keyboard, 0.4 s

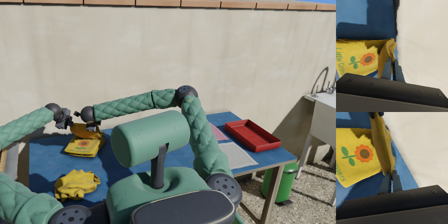R -381 775 1458, -7 69 72, 6 -72 69, 6. L -521 775 1469, 18 69 70, 5 -72 69, 6. Base. Camera 1736, 2 41 91, 100 -5 0

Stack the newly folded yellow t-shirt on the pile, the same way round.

R> a3 f27 s26 i1 x6 L> a2 f26 s26 i1 x6
